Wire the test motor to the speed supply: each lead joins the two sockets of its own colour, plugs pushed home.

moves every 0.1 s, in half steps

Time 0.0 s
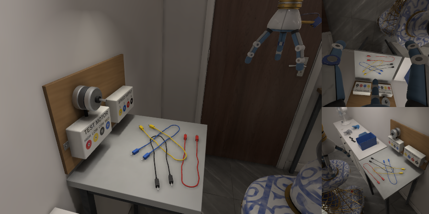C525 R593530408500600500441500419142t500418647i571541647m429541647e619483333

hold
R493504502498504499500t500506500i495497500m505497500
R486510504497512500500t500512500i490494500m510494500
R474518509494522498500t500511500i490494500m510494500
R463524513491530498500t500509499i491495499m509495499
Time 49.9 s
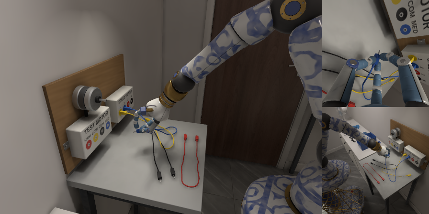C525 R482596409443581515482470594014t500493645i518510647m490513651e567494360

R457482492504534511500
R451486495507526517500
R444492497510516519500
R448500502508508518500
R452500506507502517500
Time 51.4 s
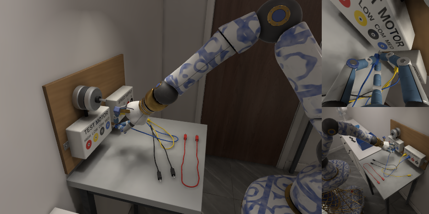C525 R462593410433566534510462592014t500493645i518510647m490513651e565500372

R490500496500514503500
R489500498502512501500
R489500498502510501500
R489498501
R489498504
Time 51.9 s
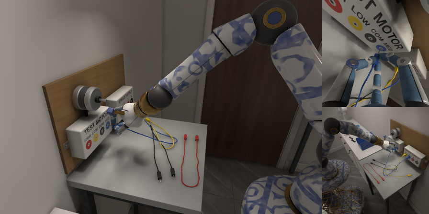C525 R459593410436565541520463591014t500493645i518510647m490513651e561502370

R492502503
R493504505
R495504506500502500500
R495504506
R493502505
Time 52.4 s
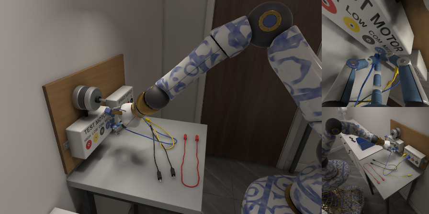C525 R458594411436565541520463590013t500493645i518510647m490514651e560503370

R492498503
R490498502
R489498501
R489500501
R489500501
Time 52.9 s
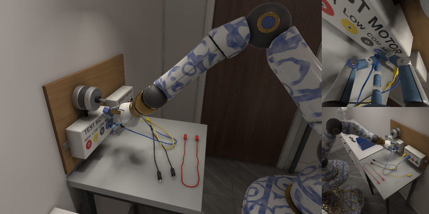C525 R456593411436565541520462590013t500494644i518510647m489514651e558504370

hold
hold
hold
hold
R497500503t500499502m507492497
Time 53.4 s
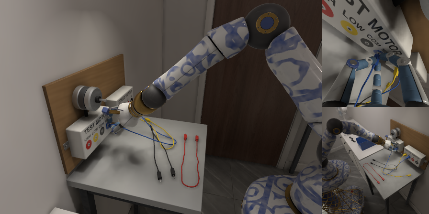C525 R456593411436565541520462590013t500495644i518510647m489514651e558504369

R500500503t500499500m501500500
R503502503502498504500i501501500m499500500
R504504501506496508500t500500499i502501500m499501499
R507506501510490516500t500499499i503502500m498500499
R508504499513486522500t500498499i503502500m498501499
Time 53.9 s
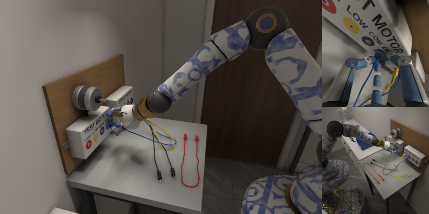C525 R457594412430558542519459589018t500492644i520512647m487515651e561505375

R510502501515484529500t500492501i504502500m494500498
R511502499515482532500t500489502i502501500m495498497
R510504498514482533500t500490502i499500500m497496497
R510504498512482532500t500496502i497499500m499496498
R508506499512482532500t500500501i496498500m501497499
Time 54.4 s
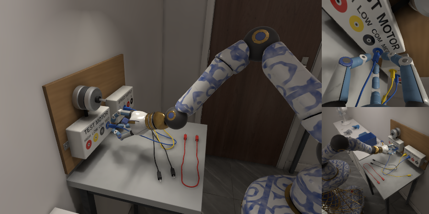C525 R459595411412533536518453587027t500480646i521512647m482511647e571516395

R510508501512482532500i496497500
R507508501511484530500i496498500
R507508501509486526500
R506506500504488520500i499499500
R504504498502492513500
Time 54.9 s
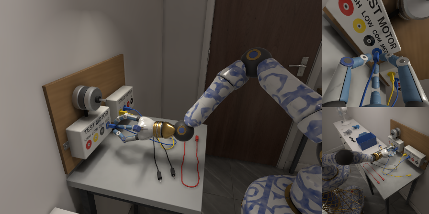C525 R461596411404511526518451585022t500481647i517510647m483510647e577532408

R503502500502496507500
R500500500
hold
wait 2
R502502504t500505500i496498500m505497500
R502504507
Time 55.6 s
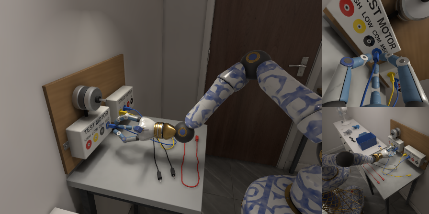C525 R461596411404508525518451585020t500482647i516509647m484510647e578535409

R502502507t500505500i495498500m505497500
R502500504501500498500t500505500i495497500m505496499
Rt500505500i495497500m505496500
R500500500t500505500i495497500m505497500
R496498499i495497500m505497500
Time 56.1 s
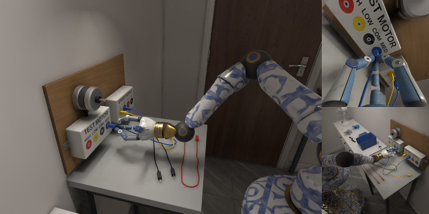C525 R461596412404509525518450585005t500490647i510506647m491505647e578535409

R491496498t500501499i498499499m503499498
R486496498t500508496i491494495m510494494
R480498501t500514493i484491490m517490489
R476500506t500517491i480488486m522488485
R472500508
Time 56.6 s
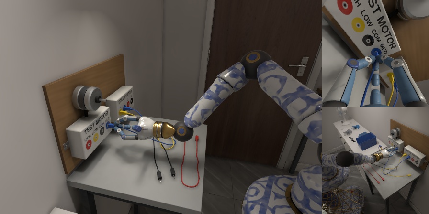C525 R460596412404509525518450585002t500492646i508505647m493505647e577535409

R468500507
R468500507
R461500508
R455500512
R455500512
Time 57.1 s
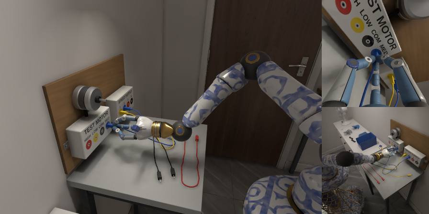C525 R459596413404509525518450585002t500492646i508504646m493505647e576535409

hold
R467500508
R479500506
R489500504
R497500500
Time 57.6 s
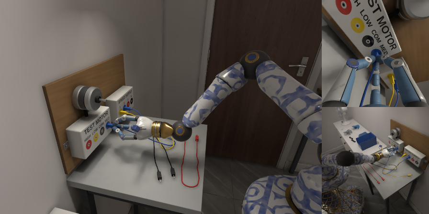C525 R459596412404509525518450585002t500492646i508504646m493505647e576535409

R501500498
R503500497
hold
Rt500511494i485492491m515490490
hold
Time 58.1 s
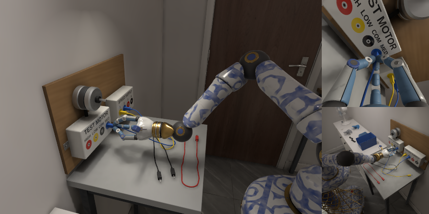C525 R459596412404509525518450585002t500492646i508505647m493506647e577535409

Rt500513493i483490489m517488488
R504498498t500514493i481489488m519487487
Rt500516491i480488486m521486485
R500500500
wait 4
Rt500511493i485492489m516490488
Rt500499497i497499495m503497495
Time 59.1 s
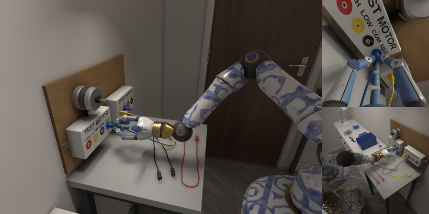C525 R459596412404509525518450585001t500492647i508504647m493505647e577535409

Rt500490500i507505499m492504499
Rt500488501i510506501m489505500
Rt500489501i510507502m488506501
Rt500495500i505503501m494503501
Rt500499500
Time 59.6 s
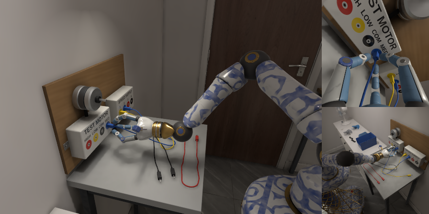C525 R459596412404509525518450585026t500479646i518511647m482511647e577535409

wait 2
R501498498
R514496496
R531494492
R553488488500502497500
R568480485498506493500
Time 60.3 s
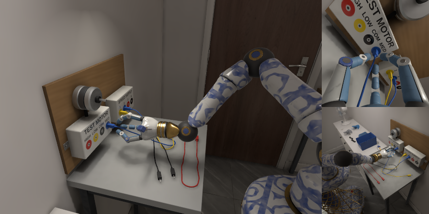C525 R465595411404510526518450585026t500479647i518511647m482511647e581531409

R574470501495512485500
R570466526493516478500
R557480560493520475500
R541498586491520474500
R534512601491520474500
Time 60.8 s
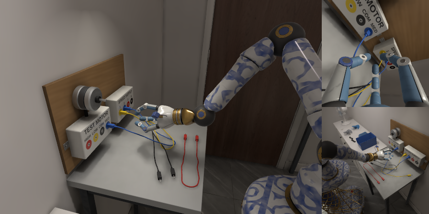C525 R481590421412528538521452585026t500479647i518511647m482511647e591513399

R534516604488520474500
R533518603488522474500
R531518604487522475500
R530520603487520475500
R528524602487520475500
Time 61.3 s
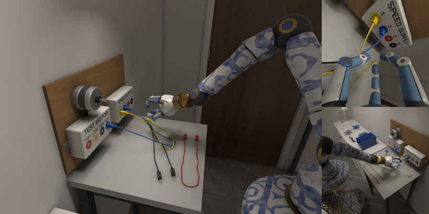C525 R491596448428551548526456586026t500479647i518511647m482511647e590508395

R522536588487520478500
R511548570487518481500
R502554547489514485500
R495552527494510489500
R494544513497506492500
